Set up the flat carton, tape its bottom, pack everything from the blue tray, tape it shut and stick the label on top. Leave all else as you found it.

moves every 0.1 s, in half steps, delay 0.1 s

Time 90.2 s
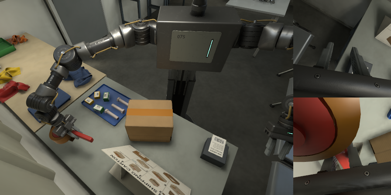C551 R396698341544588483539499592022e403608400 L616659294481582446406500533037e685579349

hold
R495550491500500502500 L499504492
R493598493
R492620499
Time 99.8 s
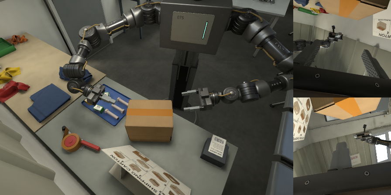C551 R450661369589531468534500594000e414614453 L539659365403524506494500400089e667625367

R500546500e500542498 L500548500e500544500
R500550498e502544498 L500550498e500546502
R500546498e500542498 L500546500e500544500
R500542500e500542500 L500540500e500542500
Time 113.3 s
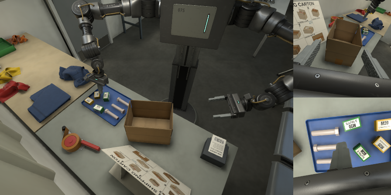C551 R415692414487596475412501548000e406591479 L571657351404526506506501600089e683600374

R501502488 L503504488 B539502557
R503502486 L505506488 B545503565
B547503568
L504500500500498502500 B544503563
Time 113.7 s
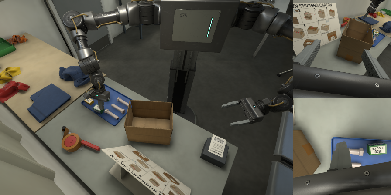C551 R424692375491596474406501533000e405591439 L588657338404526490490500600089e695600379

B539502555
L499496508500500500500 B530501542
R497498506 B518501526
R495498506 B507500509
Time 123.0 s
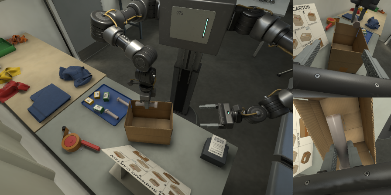C551 R494672367499600496515504599023e449578408 L555657341405526517518500598089e669600351

R495612473494496501500e516588486
R472618479488500501500e493592505
R464618482486500500500e491590511
R462610480486500502500e497578510
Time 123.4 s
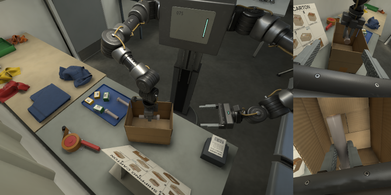C551 R494696361500600494512506599023e457595403 L555657341405526517518500598089e669600351

R466604482486502502500e497572514
R468598480488502503500e503568512
R470594483488500503500e509564511
R477588489e515564512
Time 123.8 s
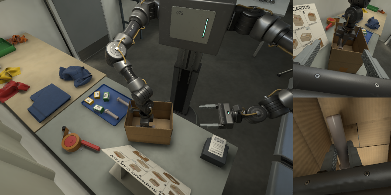C551 R488718357498599486512514598023e457611405 L555657341405526517517500598089e669600351

R486576497e519558510
R494556501e517542508
R498536502498500500510e512526503
R498516500
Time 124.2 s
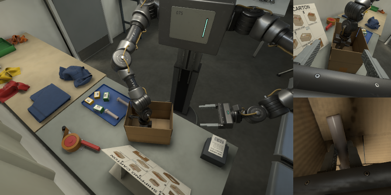C551 R486732356498599484512516598023e462623407 L554657341405526517518500598089e669600351

hold
hold
hold
hold
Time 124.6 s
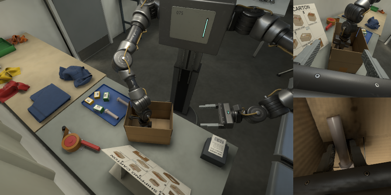C551 R486734356498599483512517598033e462624407 L555657341405526517518500598089e669600351

hold
R502462502
R504422504
R515390510504502498500
R526380521510500499500e482412484
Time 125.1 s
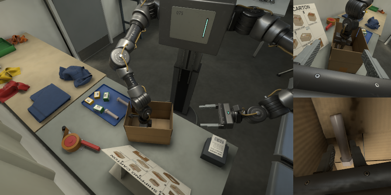C551 R486724356498599483512517598033e457615406 L555657341405526517518500598089e669600351

R536372524514500498500
R537370526516500498500
R539368526516500498500
R533368528514500500500
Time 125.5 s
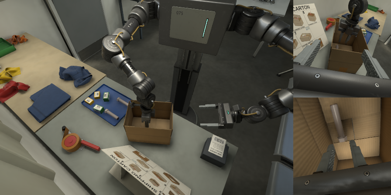C551 R492701360499600490512510599033e455601404 L555657341405526517518500598089e669600351

R499394530504506500500
R459424530494512499503
R410462535482518502500e408468567
R377488537475524505505e396484585
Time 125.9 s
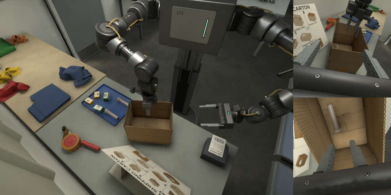C551 R493679366499600493516507598033e450587407 L555657341405526517518500598089e669600351

R362504546477526506500e397502596
R366514550483526504500e407514601
R373530555494526503500e426520591
R381548558502526502504e441528584
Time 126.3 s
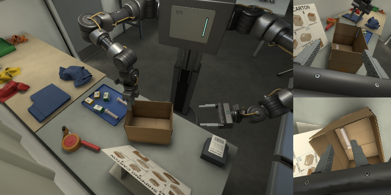C551 R466678374493597478532523592038e429586425 L554657341405526517518500598089e668600351

R392562555508522497500e454534572 Le502498500
R399578558515520494500
R407590558517520492500
R417598558517518490503
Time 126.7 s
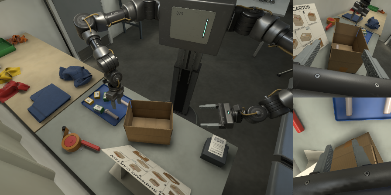C551 R443691385492598484547518586042e418593440 L555657341405526517517500598089e669600351

R426602554519518488500
R437594548518516486500
R461560530511510491500e506530501
hold
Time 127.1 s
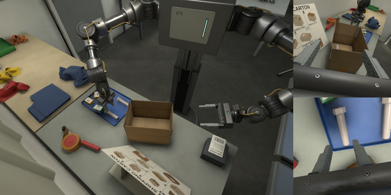C551 R427711396499600499559502581045e417605445 L555657341405526517517500598089e669600351

hold
R502498500
hold
R500518500
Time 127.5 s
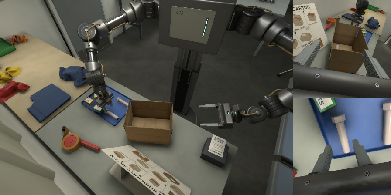C551 R425714398500600500560500580045e417606445 L555657341405526517518500598089e668600351

R500554502500498500500
R500578502
R500582500500498500500
R500570500
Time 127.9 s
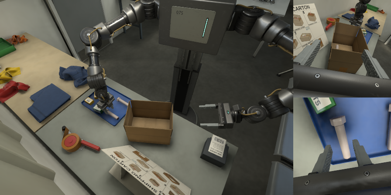C551 R425723398500600501559499580045e420612443 L555657341405526517518500598089e668600351

R500554500
R500532500
R500512500
hold
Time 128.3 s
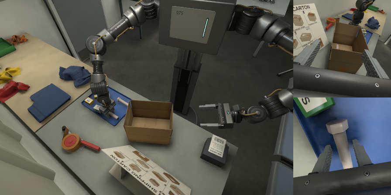C551 R425735398500600501559499581045e424621441 L555657341405526517518500598089e668600351

R500500500
R500500500500500500460
R500500500500500500460
R500500500500500500460
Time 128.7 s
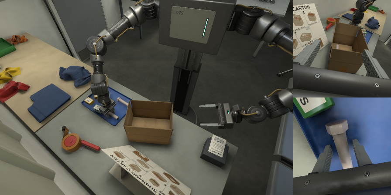C551 R425735398500600501559500581041e424621441 L555657341405526517518500598089e668600351

R500500500500500500467
hold
hold
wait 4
R500466500
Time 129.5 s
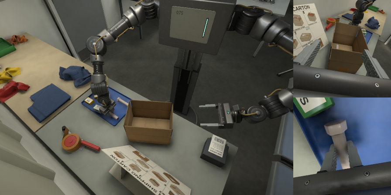C551 R425735398500600501559499581023e424621440 L555657341405526517518500598089e668600351

R500432500e474446513
R502400496498500502500e465426522
R511382495498498502500e467422525
R519370488496496504500e474418519
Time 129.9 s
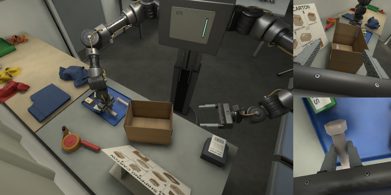C551 R425721397499600499559501581023e420613443 L554657341405526517518500598089e669600351

R526366481493494505500e480418516
R529368477493492505500e487424513
R531368475491492505500e491422507
R535372474491492507500
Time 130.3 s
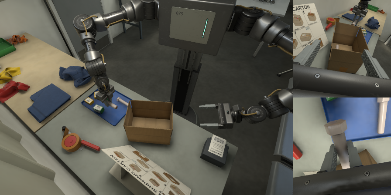C551 R430694394496600494555507583023e415596447 L555657341405526517518500598089e669601351

R543378470489492507500
R556388462487488509500
R572398451485484508500
R593424442485480506500e539450440
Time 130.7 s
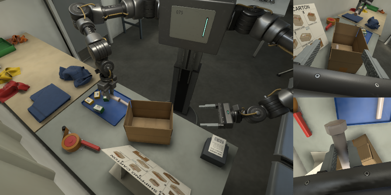C551 R440670387491598485548517586023e416582446 L554657341405526517518500598089e668600351

R609454439489478505500
R621478441494476501500
R625492443500476498500
R628500449511476495500
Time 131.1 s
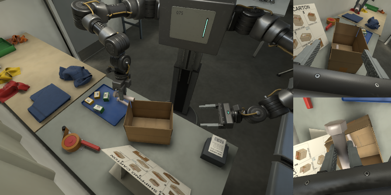C551 R463662375492597477533524591023e425575432 L555657341405526517518500598089e669600351

R625506457519476492500e593484405
R616528466523478492500e598490412
R601552475523482494500e593518421
R576578486521486496500e579550436
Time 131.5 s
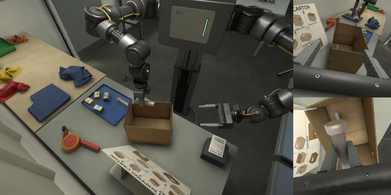C551 R491668367499600493517507598023e449575409 L555657341405526517518500598089e668600351

R551594497518488498500e561564452
R517606512516494498500e535576472 Le502500500
R489610523512498497500
R474612531510500497500
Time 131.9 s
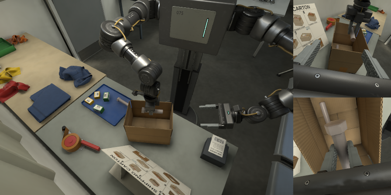C551 R497686368500600504512496599023e458586402 L555657341405526517518500598089e669600351

R472610533510500499500
R474604531510500499500
R477596528510500499500
R479590526510500499500
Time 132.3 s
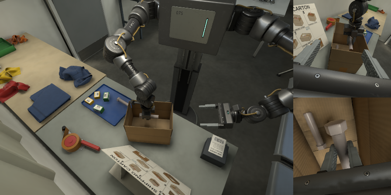C551 R492709374502599512512488599023e458603403 L554657341405526517518500598089e669600351

R481590524510500499500
R486582517
R495568508
R498550504
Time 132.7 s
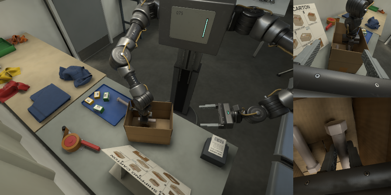C551 R488727378502598518512482598023e461617405 L554657341405526517518500598089e669600351

R500534500498500500510
R500516500
hold
hold
